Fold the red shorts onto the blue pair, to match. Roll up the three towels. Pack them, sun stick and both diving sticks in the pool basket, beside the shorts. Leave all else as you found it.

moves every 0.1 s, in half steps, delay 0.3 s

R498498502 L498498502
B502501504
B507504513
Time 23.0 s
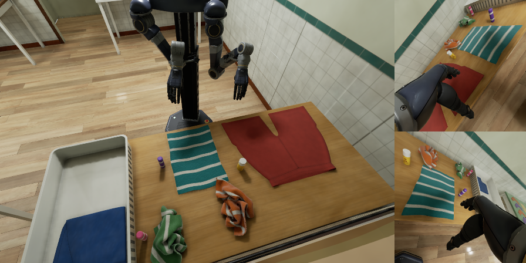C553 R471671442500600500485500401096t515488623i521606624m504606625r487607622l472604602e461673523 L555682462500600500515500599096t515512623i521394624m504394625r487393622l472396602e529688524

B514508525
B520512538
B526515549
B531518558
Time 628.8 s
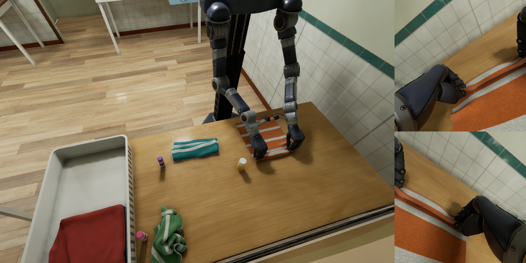C553 R589728377520594474525469408001t515535625i522551626m503551626r487547622l472549609e533683483 L633728389496594467474531592000t515463624i522447626m501449627r488453622l472452609e651676506

R500498502515500503500t503529487i498483492m502492495r500502500l500502500 L499496504515502503500t504471487i498517493m503509495r500498500l499497500
R501496504528498508500t501513495i499498498m501503498r500507500l498509501 L499496504530502508500t502488495i499502498m502498498r499491501l498489501
R501494504535498509500t500494499i500515500m501517501r499517501l499520501 L498494502535500509500t500509499i499487500m501484499r499482501l499479501
R499494504535500509500t500486500i501520500m500519500r500519500l500522500 L497492503535500509500t500516500i499482499m501483499r500481500l501479500
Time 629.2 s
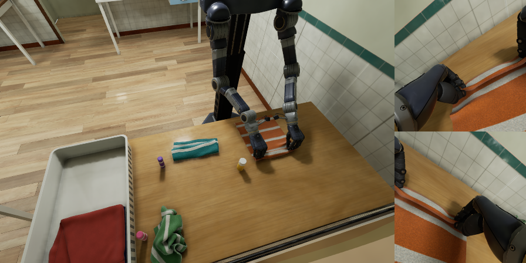C553 R589728378519596478525474407001t515535625i521551626m503551626r487548622l472549609e533682481 L633728390495596471475527593000t515463625i522447626m502449627r488453622l472451609e652675504

R499492504524500507500t500482501i500519500m501517500r501513500l501514499 L497490505524500507500t500519501i499482499m502486499r501488499
R498492509513500503500t500489500i500510499r501509499l502507499 L497490507513500505500t500510501i500491500m501491500r501492499l501493499
R496494511t500497500i500503500m500502500r500506500l501503499 L496494511r500494500
R496494509r500504500 L496496511t500499500r500496500
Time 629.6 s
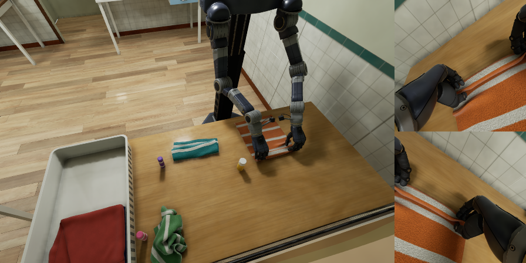C553 R589727379513599501527498404031t515524624i521570626m504571625r487567622l472572610e536678473 L632727391489599494474503596030t515476624i521430625m504432625r487433622l472428610e655668495

R498496509i500499500 L498496511i500501500
R498494509m500499500 L498494509
R498494509 L498494509
R498490509 L498492509
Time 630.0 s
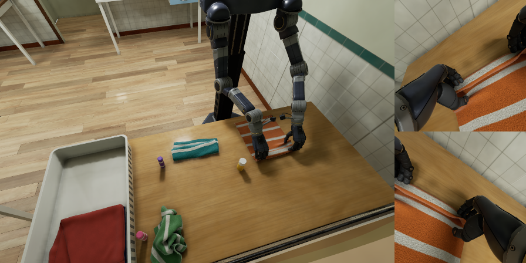C553 R588726381512599503527500404037t515521624i521573626m504573625r488573622l473575609e536678473 L632726393488599497474500596036t515479625i521428626m504428625r488428622l472425609e655668495

R498482509496500501500 L498482509496500499500
R496476509494500499500 L498474509493500497500
R495468515 L497468515
R493464522498500498500 L495464524
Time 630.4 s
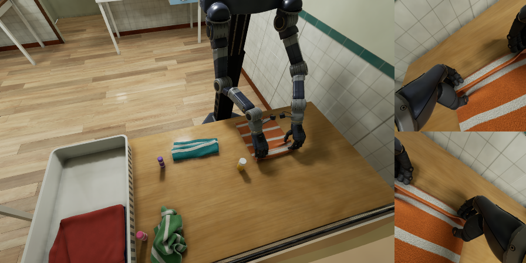C553 R588724382512599502527499404036t515521624i521572625m504572625r488573622l473575609e535679475 L632724394488599496474501596035t515478625i521428626m504428625r488427622l472425609e656669498

R488466539 L488464539
R484468550 L487470552
R490480537 L490480537
hold
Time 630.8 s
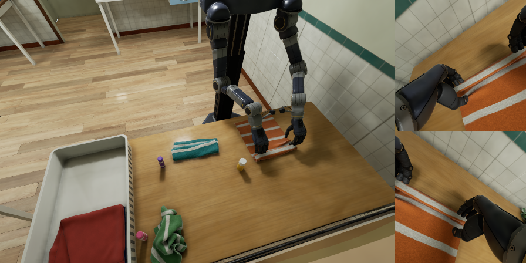C553 R586717387513599499527496404036t515521624i521572625m504572625r488573622l473575609e533682480 L630717400489599494474503596035t515478624i521428626m504428625r488427622l472425609e657671503

hold
hold
hold
hold
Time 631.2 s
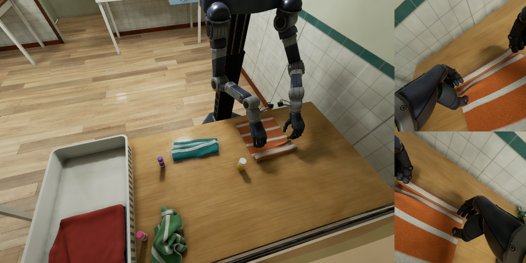C553 R585715392513599500527496404036t515521624i521572625m504572625r488573622l473575609e532683483 L629714404489599494474503596035t515478625i521428626m504428625r488427622l472425609e657673506

L499498504
hold
R495492513 L495492513e506502507
R487478534 L487480536498500498500e505510521
